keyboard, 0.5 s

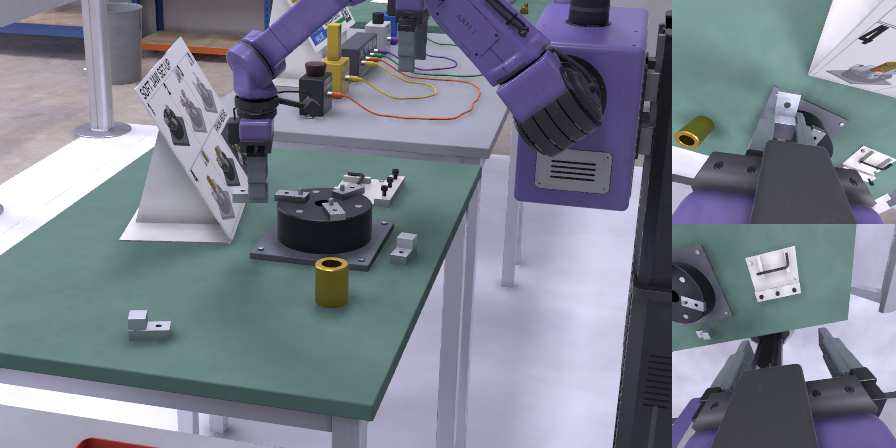R 143 446 1990, 0 100 0, 27 0 96, 94. L -121 593 1693, 0 100 1, -1 -1 100, 28. Base. Camera 708, 0 36 93, 100 -1 0

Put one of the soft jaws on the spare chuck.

L> d48 f5 w43 e11 x10
